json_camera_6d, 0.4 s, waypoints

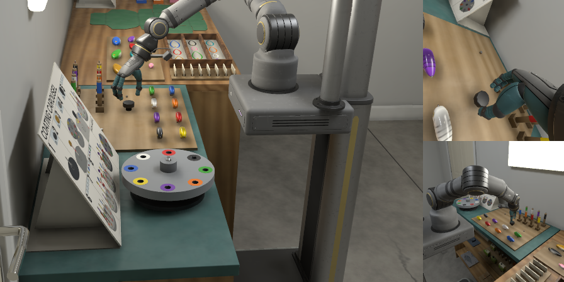R -251 -142 1977, -5 90 43, -79 23 -57, 48, tips 13 9 105, 18 69 106, 4 70 106. Base. Camera 785, 5 -90 -43
{"arm": {"position": [-0.251, -0.142, 1.977], "rotation": [0.613, 0.362, -0.702, -0.788, 0.229, -0.571], "gripper": 0.048, "thumb": [0.013, 0.009, 0.105], "index": [0.018, 0.069, 0.106], "middle": [0.004, 0.070, 0.106]}, "base": [0.000, 0.000, 0.000]}

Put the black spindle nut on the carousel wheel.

{"arm": {"position": [-0.253, -0.117, 1.987], "rotation": [0.614, 0.362, -0.702, -0.788, 0.229, -0.571], "gripper": 0.048, "thumb": [0.013, 0.009, 0.104], "index": [0.018, 0.070, 0.106], "middle": [0.004, 0.070, 0.106]}, "base": [0.000, 0.000, 0.000]}
